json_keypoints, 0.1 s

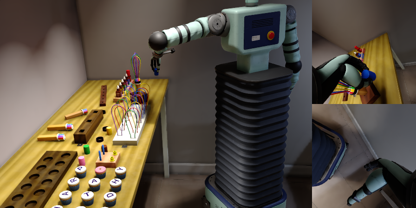R 56 -335 555, -67 24 -70, 64 -27 -72, 81, tips 13 -10 103, 18 89 104, 3 90 105. L 352 410 1006, 0 0 -100, -99 -10 0, 19, tips 13 -23 104, 20 -55 105, 5 -54 105. Base. Camera -1477 1202 1588, 85 -36 -37, -41 -91 -6
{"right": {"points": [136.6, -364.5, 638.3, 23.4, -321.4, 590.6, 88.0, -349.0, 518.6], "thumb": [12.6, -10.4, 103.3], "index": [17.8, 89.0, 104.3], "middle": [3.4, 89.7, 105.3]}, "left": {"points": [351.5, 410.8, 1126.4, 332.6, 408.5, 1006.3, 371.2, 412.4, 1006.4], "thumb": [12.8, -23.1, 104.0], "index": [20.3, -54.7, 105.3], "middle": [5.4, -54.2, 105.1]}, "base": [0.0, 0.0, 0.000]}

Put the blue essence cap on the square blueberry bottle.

{"right": {"points": [136.2, -364.2, 638.6, 23.1, -321.1, 590.7, 87.9, -348.7, 518.8], "thumb": [12.6, -10.3, 103.3], "middle": [3.4, 89.6, 105.3]}, "left": {"points": [350.7, 411.1, 1126.4, 339.3, 409.5, 1006.3, 363.3, 412.0, 1006.4], "thumb": [13.7, -34.1, 101.0], "index": [19.2, -47.9, 103.4], "middle": [5.2, -48.3, 103.0]}, "base": [1.9, -4.4, -0.082]}
